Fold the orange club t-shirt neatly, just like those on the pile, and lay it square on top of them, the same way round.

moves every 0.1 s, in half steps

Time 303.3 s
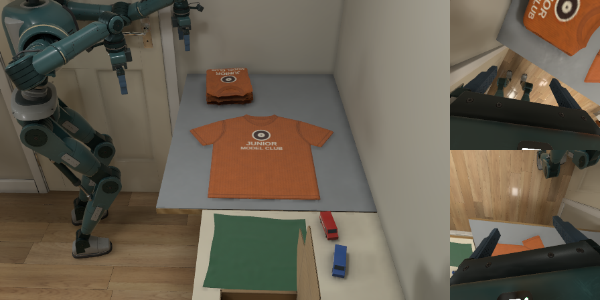C538 R411684579500600499470501595110e358644527 L453699693499600501530501405110e387671713

hold
B501499499
B502496498
B505493496
B508489494
B510485492
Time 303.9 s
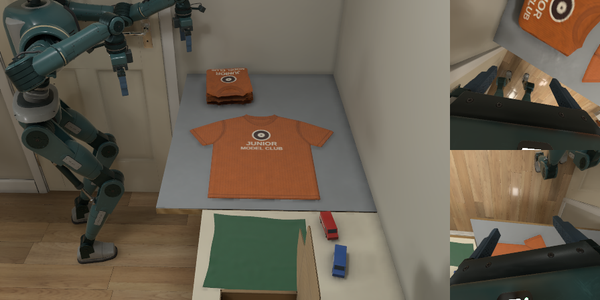C538 R413684576500600499471501596110e359644525 L456698689500600501529501404110e390671710

B512481490
B514478488
B517475487
B519472485
B521469484
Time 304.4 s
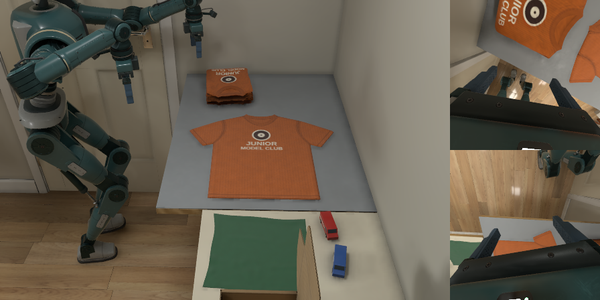C538 R420684562500600499475501597110e365644514 L469699674500600500524501403110e403671697

B522467482
B522465481
B524463480
B525462480
B526461479
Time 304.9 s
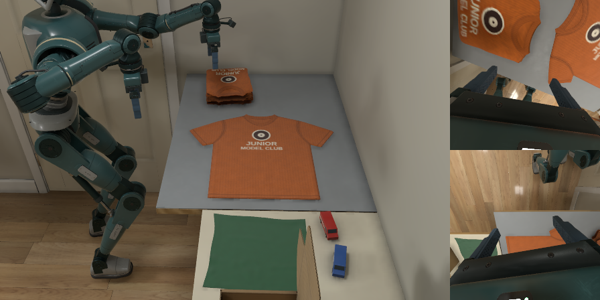C538 R431684540500600499482501598110e372644496 L487698648500600501517501402110e424671676

B526460479
B526460479
B526460479
B526460478
B525461479
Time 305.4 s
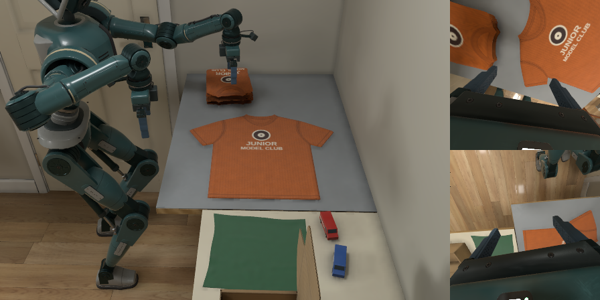C538 R441684515500600499490501599110e379644475 L505699618500600501510501400110e444671651

B524462480
B524463480
B523465481
B521467483
B520470484
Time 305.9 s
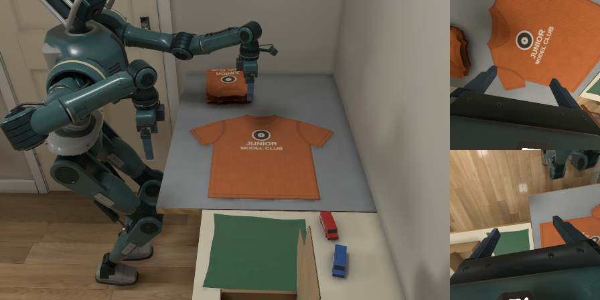C538 R448684491500600500497500600110e383644456 L520699589500600501503501400110e461671627

B518472485
B516476487
B514479489
B512482490
B510486492
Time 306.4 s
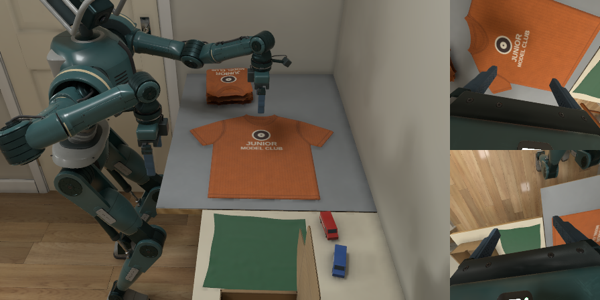C538 R452684476500600499502501600110e385644444 L528699570500600501498501400110e471671611

B507489494
B504493496
B502497498
hold
hold
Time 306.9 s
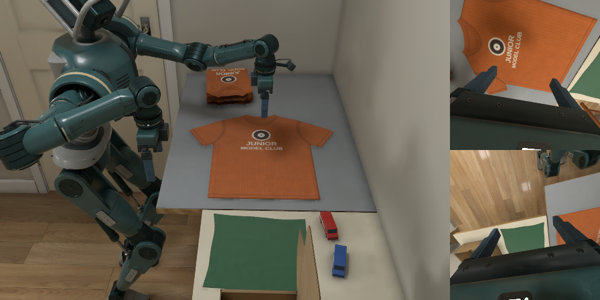C538 R453684472500600499503501600110e386644441 L530699565500600501497501400110e474671606

hold
hold
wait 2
E506501
E527506
E558514
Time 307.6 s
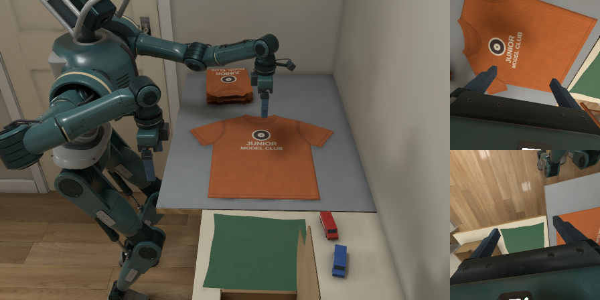C538 R453684472500600499503501600110e386644441 L530699565500600501497501400110e474671606

E588521
E603525
E598523
E572517
hold
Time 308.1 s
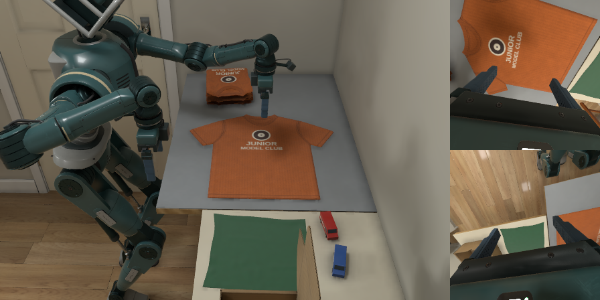C538 R453684472500600499503501600110e386644441 L530699565500600501497501400110e474671606

hold
hold
hold
hold
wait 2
B505497500
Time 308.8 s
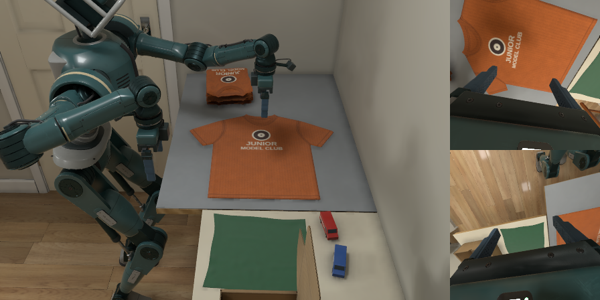C538 R453684472500600499503501600110e386644441 L530699565500600501497501400110e474671606

B516490499
B529483498
B536478498
B535478499
B525485499
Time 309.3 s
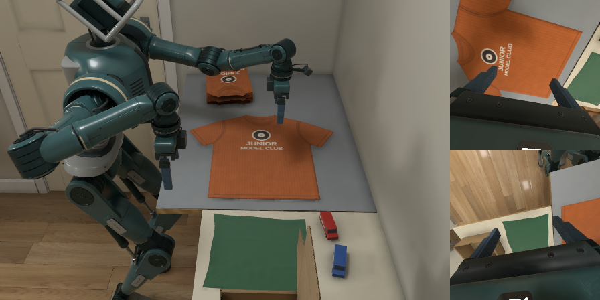C538 R466684462500600499504501600110e399644432 L544699556500600501496501400110e487671597

hold
hold
hold
hold
hold
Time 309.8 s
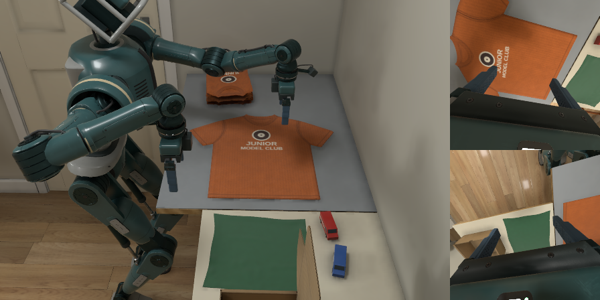C538 R468684461500600499504501600110e401644430 L546698554500600501496501400110e490671595

hold
hold
hold
L502500506500504500500
L502500512500510500497
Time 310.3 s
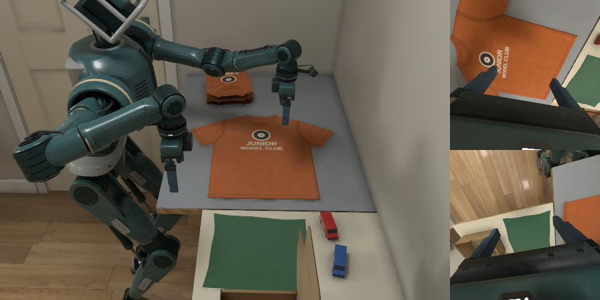C538 R468684461500600499504501600110e401644430 L546698554500600501495501400110e490671596

L505502520500516500500e507500524
L505502526500522500496
L507504534500526500500
L507506538500530500496
L509508542500532500500e507508540
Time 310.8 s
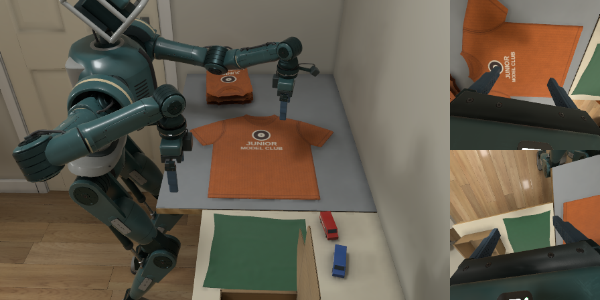C538 R468684461500600499504501600110e401644430 L548699562500600501475501403099e492673603

L510508544500534500496
L510510546500532500500
L508512544500532500496e504506544
L508514544500532500500e502504548
L510514546500532500495e504496548
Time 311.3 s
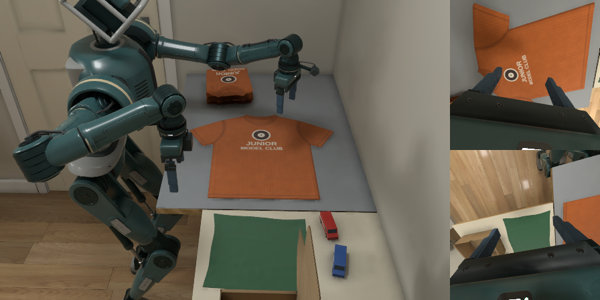C538 R468684461500600499504501600110e401644430 L550702574500600500447500415091e493675614

L510518546500532500500e502498548
L508518546500532500495e500498548
L508518546500532500500
L508520548500532500495
L508522548500532500500
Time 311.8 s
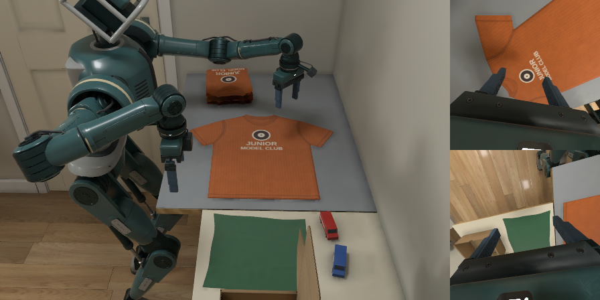C538 R468684461500600499504501600110e401644430 L552707586500600500424500435076e493675626

L508524550500532500495
L508524550500532500500
L508524550500532500494
L508526548500532500500
L508530550500534500494
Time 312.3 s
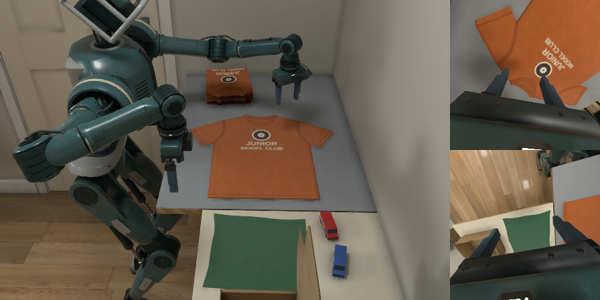C538 R468684461500600499504501600110e401644430 L554713599500600500409500460065e491678635

L508536552500534500500
L508542554500532500494
L508552554500532500500
L508560552500532500495
L508558548500528500500
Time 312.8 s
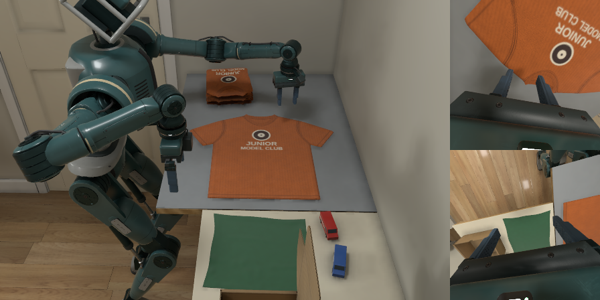C538 R468684461500600499504501600110e401644430 L556726613500600500401500489047e488682642

L505552542500524500497
L503538532500518498500
L503528522502512498500
L502514510502506500500
L500504504500502500500
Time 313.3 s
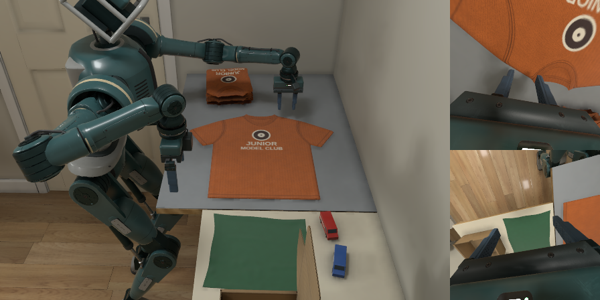C538 R468684461500600499504501600110e401644430 L557735620500600500400500504044e486685644

hold
hold
hold
R502502500502502500500
R510504498504506498500
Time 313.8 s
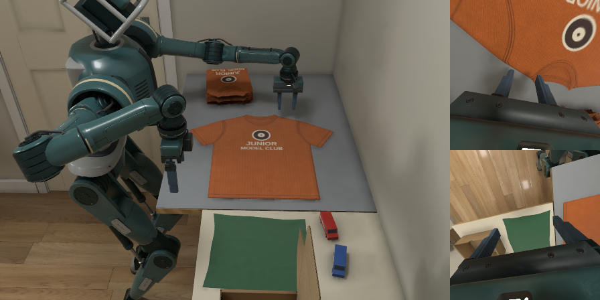C538 R468684461500600500505500600110e401644430 L557735620500600500400500504044e486686645

R520506495506512498500e514520494
R528510495510516498500e522530491
R538516495514522496500e524542489
R548520494518528495500e528548489
R558526496520534497500e540552491
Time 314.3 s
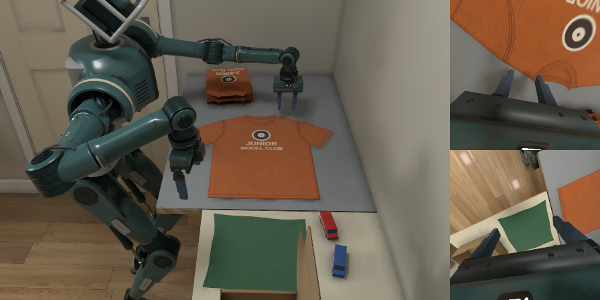C538 R478688459504599512524487596110e406652428 L557735620500600500400500504044e486685645

R568534498520538499500e550556494
R574542501522540503500e558562498
R580548509522542505500e568564502
R589554517522544509500e574562509
R593558527518544513500e581558517
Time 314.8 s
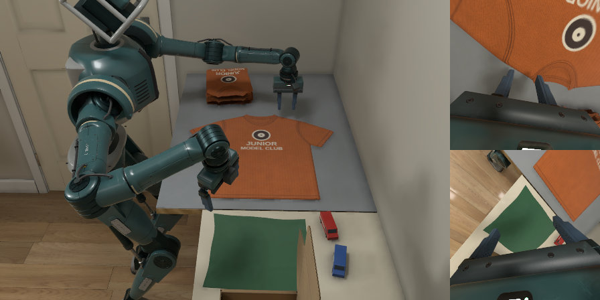C538 R498701461507595529559472576110e422668428 L557735620500600500400500504044e486686645

R595564539517544517500e591556527
R596566551513544520500e595550537
R594564559507542520500e598540545
R591562569503538522500e596530553
R587560577497536522500e598522563
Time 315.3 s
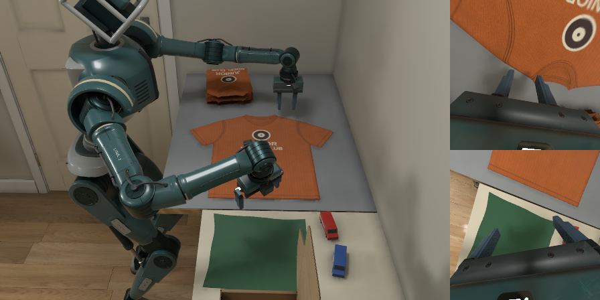C538 R523719476501593536587482545110e448681438 L557735620500600500400500504044e486686645

R581552581491536520500e595512569
R573544581487534516500e587504571
R567538580482532513500e581498575
R563530574480530511500e573490577
R554520568478526507500e565482576
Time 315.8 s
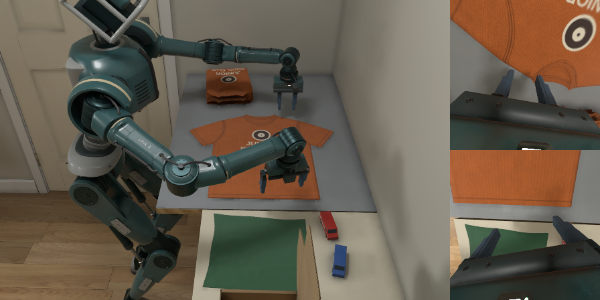C538 R541729497495597523598500519110e471681458 L557735620500600500400500504044e486686645

R548512560478524503500e553484572
R542508553478522499500e544482566
R536504545480520497500e536482559
R531498537482518497500e526480551
R525496529486514497500e522480543
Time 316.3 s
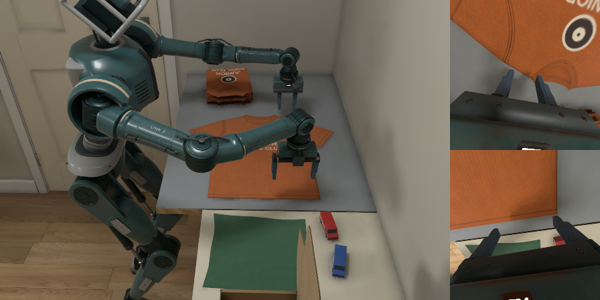C538 R551731509498600505600502500110e483676475 L557735620500600500400500504044e486686645

R519494521488510496500e513488534
R512496514492506496500e509492522
R506498508496504498500
hold
hold
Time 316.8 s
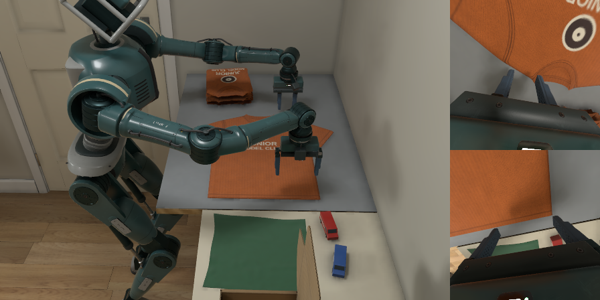C538 R553730512500600500600500496110e485674481 L557735620500600500400500504044e486685645

R500506500500500500460 L500504500
R502512500500500500460 L500510500
R502520500500498500460 L502514500
R502526500500498498460 L502518500
R500532500500500498460 L502522500
